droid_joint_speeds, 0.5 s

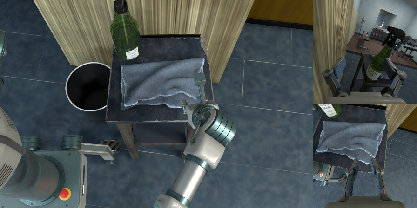R joints 95 4 -87 63 -70 66 -49, 566 150 834, -13 55 -82, 98 21 -1, 32. L joints -36 21 76 136 -66 50 -27, 292 487 958, 98 -21 -7, -18 -95 27, 96. Torso joints 221. Camera 464 -155 1717, 0 33 -95, 100 -3 -1

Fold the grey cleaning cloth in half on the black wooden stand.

[-0.02, -0.20, 0.07, -0.48, 0.10, 0.22, -0.44, 0.63, 0.00, 0.00, 0.00, 0.01, 0.00, 0.00, 0.00, 0.00, 0.000]
